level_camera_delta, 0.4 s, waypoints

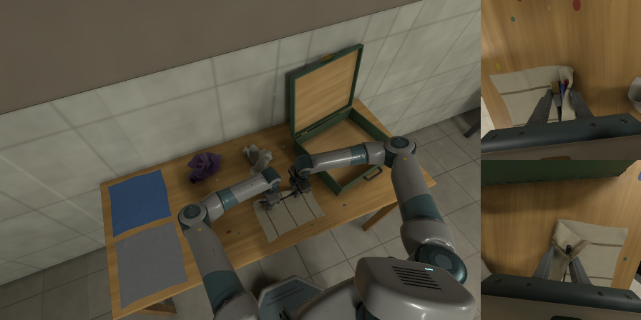R 223 1147 543, -1 100 2, 36 2 -93, 34. L 84 1152 485, 0 100 -1, -36 1 93, 44. Base. Camera 1168, -3 84 54, 100 4 0

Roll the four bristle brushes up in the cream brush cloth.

R501505498498499499510 L500501501501500501515 B500500500
